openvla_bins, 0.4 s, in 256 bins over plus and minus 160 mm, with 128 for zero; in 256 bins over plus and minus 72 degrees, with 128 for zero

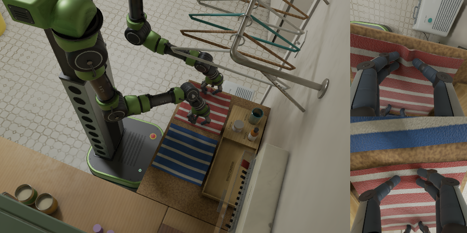R 115 24 1578, -6 48 88, -92 -36 13, 31, tips 0 -25 146, 12 25 147, -12 22 148. L 191 -132 1669, -6 48 88, 97 25 -7, 26, tips 0 16 146, 12 -27 147, -12 -26 147. Base. Camera 2285, 4 -48 -87

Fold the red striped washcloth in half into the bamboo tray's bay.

128 127 128 128 128 128 0 128 140 124 128 118 125 128 120 124 128 127 128 128 128 128 13 128 120 124 128 135 125 128 135 126 128 128 128
